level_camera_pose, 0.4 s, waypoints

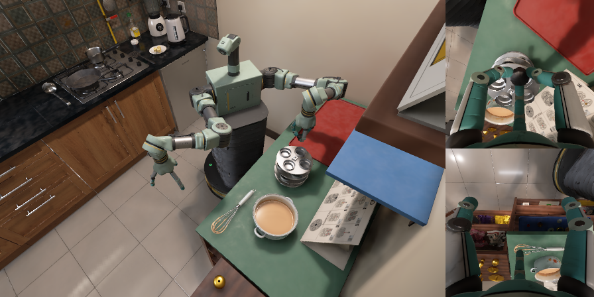R -300 881 560, 0 100 0, 94 0 35, 142, tips 0 -82 147, 71 41 147, -71 41 147. L 337 861 768, 0 100 0, 92 0 39, 26, tips 0 21 146, 18 -11 145, -19 -11 146. Base. Camera 1069, -5 77 63, 100 6 0
R425720390500600500594500535142t500500500i500500500m500500500 L584715442500600500592500539026t500500500i500500500m500500500 B500500500

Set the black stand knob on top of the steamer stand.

L578713428500600499572500570011t500484492i480511489m521513487
